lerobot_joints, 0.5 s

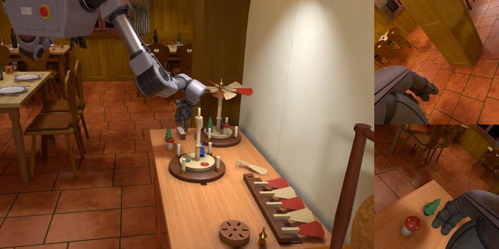R joints -18 37 102 63 -55 -51, 349 -378 974, 0 0 -100, 68 73 0, 65, tips 15 7 124, 24 87 125, 5 87 125, -11 40 66, -27 38 59. L joints 29 27 96 27 -88 3, 593 425 1247, 0 0 -100, -100 0 0, 96, tips 15 12 123, 26 -105 124, 5 -106 125, -16 -106 122, -40 -102 103. Torso joints 797. Base. Camera -984 -980 1526, 86 37 -35, 41 -91 3
{"right_j1.pos": -17.7, "right_j2.pos": 36.7, "right_j3.pos": 101.5, "right_j4.pos": 63.5, "right_j5.pos": -55.2, "right_j6.pos": -51.1, "right_grip.pos": 68, "right_thumb_x.pos": 14.7, "right_thumb_y.pos": 6.6, "right_thumb_z.pos": 124.4, "right_index_x.pos": 24.1, "right_index_y.pos": 86.7, "right_index_z.pos": 125.1, "right_middle_x.pos": 5.0, "right_middle_y.pos": 86.8, "right_middle_z.pos": 125.4, "right_ring_x.pos": -11.3, "right_ring_y.pos": 40.4, "right_ring_z.pos": 65.6, "right_little_x.pos": -27.1, "right_little_y.pos": 37.7, "right_little_z.pos": 59.1, "left_j1.pos": 29.2, "left_j2.pos": 26.9, "left_j3.pos": 96.2, "left_j4.pos": 26.6, "left_j5.pos": -87.7, "left_j6.pos": 2.8, "left_grip.pos": 100, "left_thumb_x.pos": 15.0, "left_thumb_y.pos": 12.0, "left_thumb_z.pos": 123.1, "left_index_x.pos": 25.9, "left_index_y.pos": -105.4, "left_index_z.pos": 124.4, "left_middle_x.pos": 5.0, "left_middle_y.pos": -106.2, "left_middle_z.pos": 125.3, "left_ring_x.pos": -16.1, "left_ring_y.pos": -106.3, "left_ring_z.pos": 121.7, "left_little_x.pos": -39.7, "left_little_y.pos": -102.0, "left_little_z.pos": 103.2, "t1.pos": 797.3, "forward.pos": 0.0, "left.pos": 0.0, "turn_left.pos": 0.0}

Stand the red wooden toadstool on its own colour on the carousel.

{"right_j1.pos": -11.6, "right_j2.pos": 12.8, "right_j3.pos": 94.2, "right_j4.pos": 33.9, "right_j5.pos": -50.6, "right_j6.pos": -36.7, "right_grip.pos": 68, "right_thumb_x.pos": 14.8, "right_thumb_y.pos": 7.2, "right_thumb_z.pos": 124.4, "right_index_x.pos": 24.1, "right_index_y.pos": 86.5, "right_index_z.pos": 125.1, "right_middle_x.pos": 5.0, "right_middle_y.pos": 86.4, "right_middle_z.pos": 125.4, "right_ring_x.pos": -11.5, "right_ring_y.pos": 40.6, "right_ring_z.pos": 65.5, "right_little_x.pos": -27.3, "right_little_y.pos": 37.7, "right_little_z.pos": 59.2, "left_j1.pos": 29.2, "left_j2.pos": 26.9, "left_j3.pos": 96.2, "left_j4.pos": 26.6, "left_j5.pos": -87.7, "left_j6.pos": 2.8, "left_grip.pos": 100, "left_thumb_x.pos": 15.0, "left_thumb_y.pos": 12.0, "left_thumb_z.pos": 123.1, "left_index_x.pos": 25.9, "left_index_y.pos": -105.4, "left_index_z.pos": 124.4, "left_middle_x.pos": 5.0, "left_middle_y.pos": -106.2, "left_middle_z.pos": 125.3, "left_ring_x.pos": -16.1, "left_ring_y.pos": -106.3, "left_ring_z.pos": 121.7, "left_little_x.pos": -39.7, "left_little_y.pos": -102.0, "left_little_z.pos": 103.2, "t1.pos": 797.4, "forward.pos": 0.0, "left.pos": 0.0, "turn_left.pos": 0.0}
